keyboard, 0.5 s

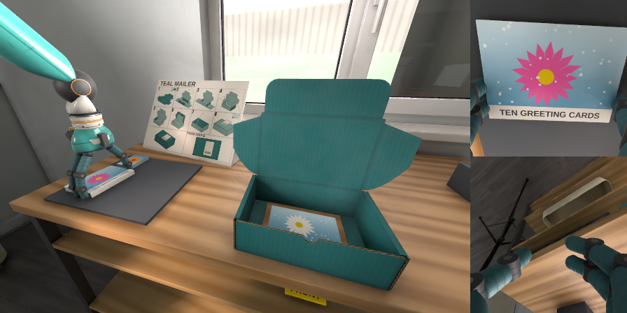R 371 132 -19, 17 97 15, -69 1 72, 35, tips 0 -27 145, 12 25 146, -12 25 147. L -349 258 418, -1 100 -1, 33 1 95, 123, tips 0 74 146, 12 -67 146, -12 -67 147. Base. Head 46 24. Camera 1064, 0 41 91, 100 0 0

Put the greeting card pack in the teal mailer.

L> d40 r40 s25 q8 x15
